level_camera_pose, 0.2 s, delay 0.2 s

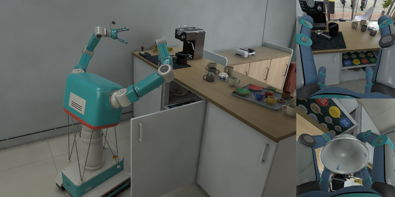R 151 638 1901, 22 93 30, -54 -14 83, 53, tips 0 -35 122, 34 0 123, 0 32 123, -34 0 123. L -169 447 2108, 95 14 29, 29 -75 -59, 126, tips 0 73 123, 73 0 123, 0 -73 123, -73 0 123. Base. Camera 1618, 1 43 90, 100 -3 0
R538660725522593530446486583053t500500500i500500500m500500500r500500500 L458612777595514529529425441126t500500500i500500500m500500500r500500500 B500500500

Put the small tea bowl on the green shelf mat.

R537662727521593531445485582038t500514496i480500494m500481494r520500494
